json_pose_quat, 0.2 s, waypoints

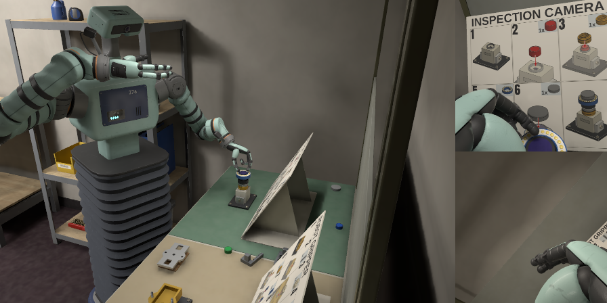R 492 -92 1446, -10 99 5, 97 10 -22, 81, tips 13 -10 103, 18 89 104, 3 90 105. L 399 310 991, 50 -33 -80, -56 -83 0, 14, tips 14 -20 104, 14 -56 104, 6 -36 62. Base. Camera 1325 -565 1589, -70 60 -38, 65 76 0
{"right": {"position": [0.492, -0.092, 1.446], "rotation": [0.587, -0.519, -0.456, -0.423], "gripper": 0.081, "thumb": [0.013, -0.010, 0.103], "index": [0.018, 0.089, 0.104], "middle": [0.003, 0.090, 0.105]}, "left": {"position": [0.399, 0.310, 0.991], "rotation": [0.091, 0.907, -0.279, 0.303], "gripper": 0.014, "thumb": [0.014, -0.020, 0.104], "index": [0.014, -0.056, 0.104], "middle": [0.006, -0.036, 0.062]}, "base": [0.000, 0.000, 0.000]}

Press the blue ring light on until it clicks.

{"left": {"position": [0.399, 0.310, 0.990], "gripper": 0.024, "thumb": [0.013, -0.014, 0.104], "index": [0.013, -0.065, 0.105], "middle": [0.005, -0.036, 0.062]}}
